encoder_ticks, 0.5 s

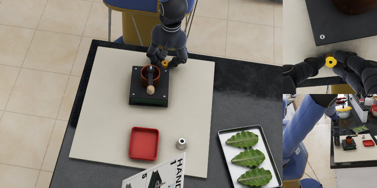R joints 138 8 -113 123 -52 32 -54, 513 113 33, 0 -1 -100, -16 -99 1, 13, tips 0 -20 177, 15 15 179, -15 16 178. Torso joints 482. Camera 1299 131 1122, -51 -6 -86, -15 99 2
3622,2137,767,3446,1462,2414,1431,13,0,-20,177,15,15,179,-15,16,178,482

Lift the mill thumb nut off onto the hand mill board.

3646,2151,782,3429,1446,2459,1424,31,0,-27,177,15,27,179,-15,27,178,482
